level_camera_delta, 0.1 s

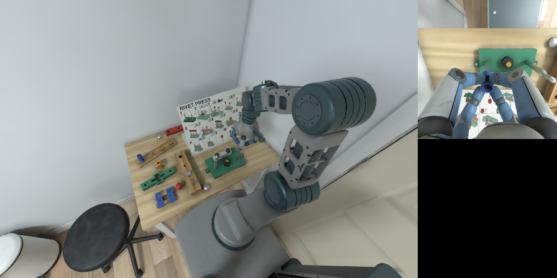R 162 619 464, -1 100 1, -95 -1 31, 19, tips 0 -19 157, 19 0 157, 0 19 158, -20 0 157. Base. Head -28 52. Camera 794, 0 79 62, 100 0 0

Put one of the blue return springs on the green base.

R501505500500500500485t500508497i489500495m500488494r511500495 B500500500 E501500
